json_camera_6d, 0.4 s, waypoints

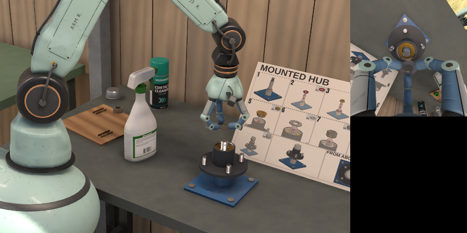R 123 27 1534, -3 90 43, -92 -19 34, 31, tips 0 -25 132, 20 11 132, -21 9 132. Base. Camera 856, 2 -90 -43
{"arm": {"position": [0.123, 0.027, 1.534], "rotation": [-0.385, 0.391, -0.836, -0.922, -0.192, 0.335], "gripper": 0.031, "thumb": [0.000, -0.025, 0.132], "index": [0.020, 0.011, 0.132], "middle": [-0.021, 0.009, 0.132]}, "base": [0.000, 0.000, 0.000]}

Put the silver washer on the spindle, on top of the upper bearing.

{"arm": {"position": [0.129, 0.054, 1.527], "rotation": [-0.386, 0.385, -0.838, -0.922, -0.188, 0.338], "gripper": 0.016, "thumb": [0.000, -0.022, 0.131], "index": [0.017, 0.008, 0.130], "middle": [-0.017, 0.008, 0.131]}, "base": [0.000, 0.000, 0.000]}
